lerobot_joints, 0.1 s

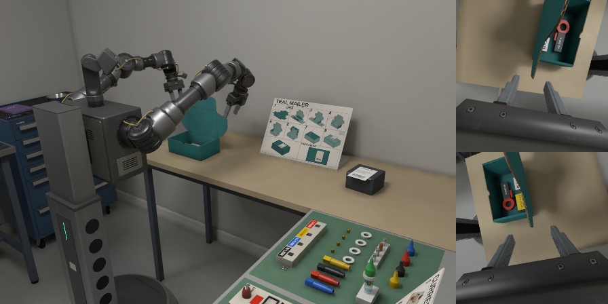R joints 122 15 -137 56 -44 65 -118, 675 -185 1075, -2 44 -90, 100 -1 -3, 69. L joints 120 5 -144 44 -59 71 -133, 680 188 1080, -3 -29 -96, -100 1 3, 48. Torso joints 660. Base. Camera -800 -1356 1607, 72 59 -37, 62 -78 -3
{"right_j1.pos": 121.9, "right_j2.pos": 14.9, "right_j3.pos": -137.4, "right_j4.pos": 56.3, "right_j5.pos": -43.6, "right_j6.pos": 65.5, "right_j7.pos": -117.6, "right_grip.pos": 63, "left_j1.pos": 120.5, "left_j2.pos": 4.7, "left_j3.pos": -144.0, "left_j4.pos": 43.5, "left_j5.pos": -59.4, "left_j6.pos": 71.5, "left_j7.pos": -133.1, "left_grip.pos": 43, "t1.pos": 660.2, "forward.pos": 0.0, "left.pos": 0.0, "turn_left.pos": 0.0}

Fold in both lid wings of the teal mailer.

{"right_j1.pos": 121.1, "right_j2.pos": 14.9, "right_j3.pos": -136.5, "right_j4.pos": 56.9, "right_j5.pos": -43.5, "right_j6.pos": 64.1, "right_j7.pos": -117.1, "right_grip.pos": 63, "left_j1.pos": 119.9, "left_j2.pos": 5.4, "left_j3.pos": -142.0, "left_j4.pos": 44.7, "left_j5.pos": -59.9, "left_j6.pos": 69.1, "left_j7.pos": -133.0, "left_grip.pos": 43, "t1.pos": 659.8, "forward.pos": 0.0, "left.pos": 0.0, "turn_left.pos": 0.0}
